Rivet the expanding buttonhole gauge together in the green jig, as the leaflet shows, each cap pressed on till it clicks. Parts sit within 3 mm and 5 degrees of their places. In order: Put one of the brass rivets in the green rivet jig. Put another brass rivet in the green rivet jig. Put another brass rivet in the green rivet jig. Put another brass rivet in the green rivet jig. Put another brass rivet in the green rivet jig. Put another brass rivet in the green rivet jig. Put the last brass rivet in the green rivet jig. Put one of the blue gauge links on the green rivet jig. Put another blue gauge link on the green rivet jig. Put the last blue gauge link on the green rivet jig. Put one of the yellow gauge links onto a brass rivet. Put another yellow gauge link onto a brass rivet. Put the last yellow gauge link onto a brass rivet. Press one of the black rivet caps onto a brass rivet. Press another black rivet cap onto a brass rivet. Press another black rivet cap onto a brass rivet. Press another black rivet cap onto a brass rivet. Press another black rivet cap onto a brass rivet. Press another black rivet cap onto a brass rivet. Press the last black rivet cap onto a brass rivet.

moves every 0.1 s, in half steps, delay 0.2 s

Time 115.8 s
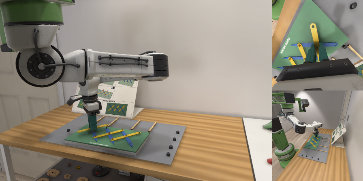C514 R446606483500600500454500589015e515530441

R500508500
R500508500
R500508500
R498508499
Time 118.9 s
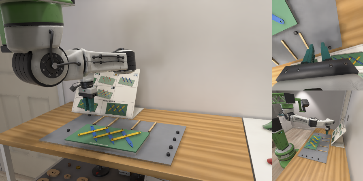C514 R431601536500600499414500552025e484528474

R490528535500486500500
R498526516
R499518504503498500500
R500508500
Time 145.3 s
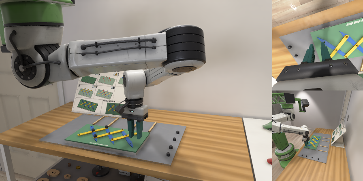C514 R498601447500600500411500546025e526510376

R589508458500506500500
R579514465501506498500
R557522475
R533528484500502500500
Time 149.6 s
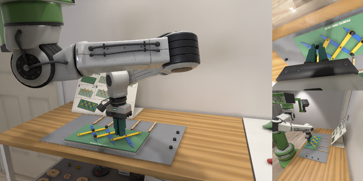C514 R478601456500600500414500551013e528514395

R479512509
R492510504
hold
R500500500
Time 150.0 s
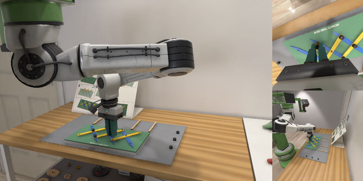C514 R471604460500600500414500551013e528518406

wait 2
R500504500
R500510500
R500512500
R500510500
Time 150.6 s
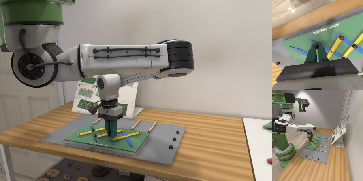C514 R471605460500600500414500551013e528519407

R498508499
hold
hold
R500500500
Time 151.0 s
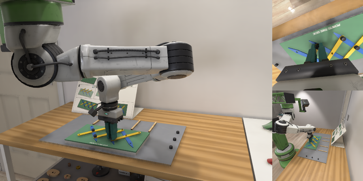C514 R470607460500600500414500551013e528521407

hold
hold
hold
R500504500
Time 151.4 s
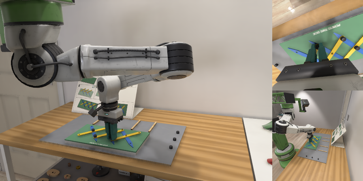C514 R470607460500600500414500551013e528521407

R500510500
R500512500
R500512500
R501514498
hold
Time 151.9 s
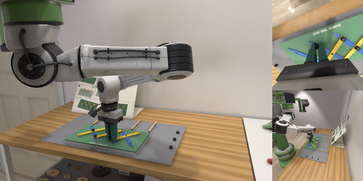C514 R470608460500600500414500551013e528521407

R500506500
R500498500
hold
hold
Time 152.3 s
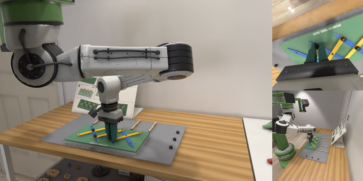C514 R471608460500600500414500551013e528521407

R498498499500500500512
hold
hold
hold
hold
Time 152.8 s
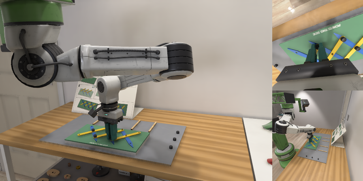C514 R470608460500600500414500551013e528521407

hold
R503498500
R503486500
R508472499
R532468493
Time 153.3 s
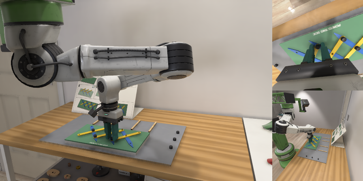C514 R471607460500600500414500551025e528521407

R558472488
R582482482e502474418
R596490480e497482414
R607496478e493488417
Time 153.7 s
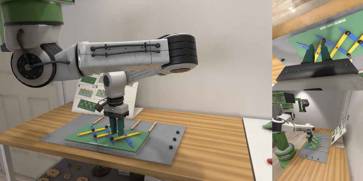C514 R477602458500600500414500551025e528515400

R607498478e492484425
R605500477e491490434
R604500479500498500500
R606502480
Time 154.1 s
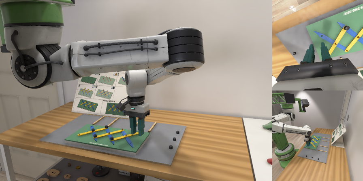C514 R500601454500600500414500551025e527512383

R604504479
R593510480
R579518483
R550526489
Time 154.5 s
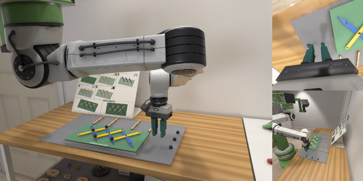C514 R519601450499600500414499550025e526511374

R526530494
R508524499
R502512501
R500504500
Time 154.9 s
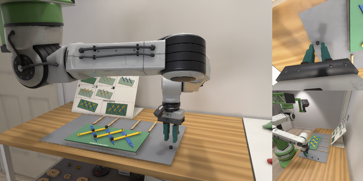C514 R531607448499600500414500551025e525515372

hold
hold
hold
R497510500
R497522500
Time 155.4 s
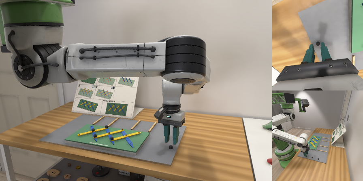C514 R532608448500600500414500551025e525516372

R497526500
R500522500
R500516500
R500510500
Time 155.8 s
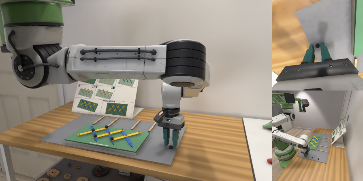C514 R531612448500600500414500551025e526518373

hold
hold
R500500500
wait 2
R500500500500500500475
hold
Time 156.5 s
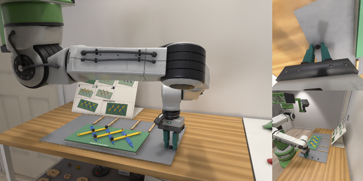C514 R531614448500600500414500551025e526520373

hold
hold
hold
hold
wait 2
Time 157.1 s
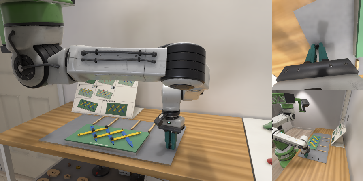C514 R531614448500600500414500551014e526520373

R500490500
R500476500
R493458503
R485442507
R461444516
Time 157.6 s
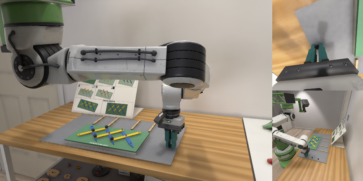C514 R531612448500600500414500551013e526519373

R429460530
R404480542
R397492544e511502557
R397498544
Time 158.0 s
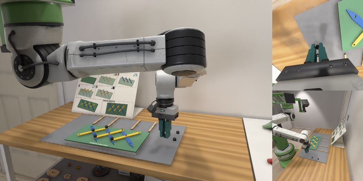C514 R523602451500600500414500551013e526512375

R397500544
R403502543
R412506538
R429510530
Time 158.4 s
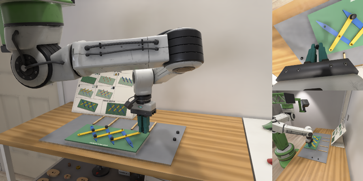C514 R502601460500600500414500551013e528512388

R449514520
R471514513
R487510505
R496504502
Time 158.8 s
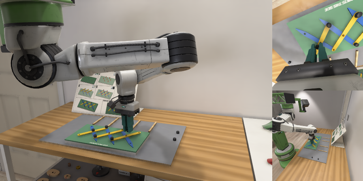C514 R487603467500600500414500551013e528515402

hold
R500500500
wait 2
R500506500
R498510499
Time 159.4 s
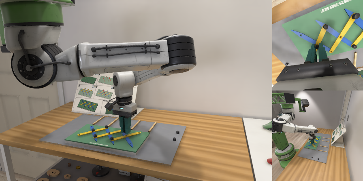C514 R485604467500600500414500551013e528516403

R498512499
R500510500
R502508501
hold
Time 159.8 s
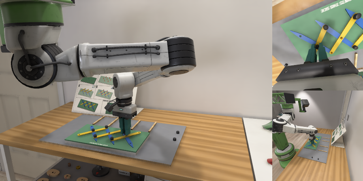C514 R485606467500600500414500551013e528517404

hold
R500500500
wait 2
R498504499
R498510499
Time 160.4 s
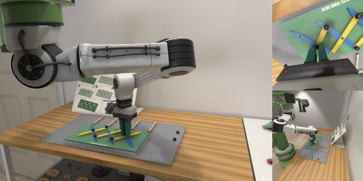C514 R485607467500600500414500551013e528518404

R500512500
R500512500
R500514500
hold
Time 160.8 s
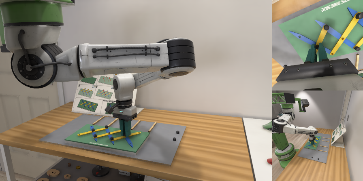C514 R485608467500600500414500551013e528518404

R498506499
R498498499
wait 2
R500498500
hold
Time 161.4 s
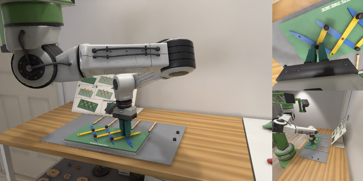C514 R485608467500600500414500551013e528518404

hold
R500498500500500500512
hold
hold
R500500500
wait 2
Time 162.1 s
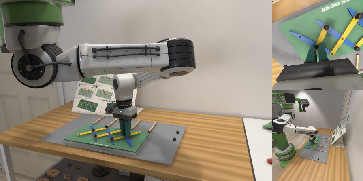C514 R485608467500600500414500551013e528518404

hold
hold
R501492498
R506478499
R521468498
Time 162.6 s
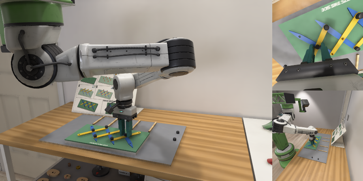C514 R485608467500600500414500551025e528518404

R548468498e501484464
R575476495e502486450
R596486493500502500500e500488448
R609494492e498494454
